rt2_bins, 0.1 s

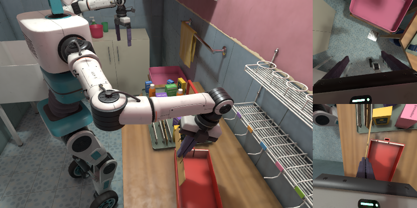R 195 -626 129, -23 22 -95, 72 -61 -32, 2. L 521 257 226, 0 0 -100, 0 -100 0, 128. Base. Camera -160 -888 687, 52 60 -61, 76 -65 2

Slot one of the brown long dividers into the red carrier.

0 126 116 121 128 129 128 255 128 128 128 128 128 128 0 128 128 128
